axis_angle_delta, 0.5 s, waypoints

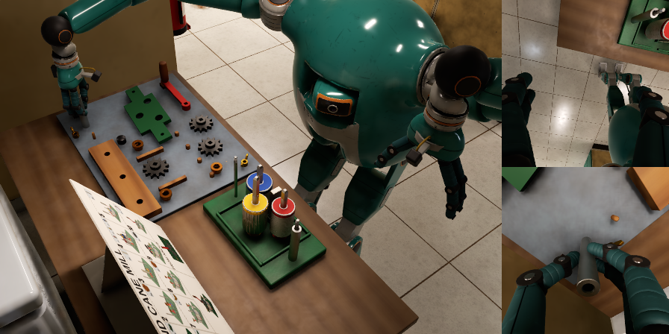R 534 -524 77, 0 1 -100, 78 62 0, 9, tips 0 -14 145, 12 10 146, -12 13 146. L 324 332 306, 0 0 -100, 0 -100 0, 126, tips 0 75 145, 12 -74 147, -12 -74 147. Base. Camera 926 521 928, -49 -48 -73, -72 70 2

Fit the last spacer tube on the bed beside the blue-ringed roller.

right position: -0.9 3.6 7.2; rotation: -0.03 -1.00 -0.05 0.1; gripper: 0.0; thumb: 0.0 1.3 -0.5; index: 0.0 -0.9 -0.3; middle: 0.0 -1.1 -0.4
left position: 0.0 0.0 0.0
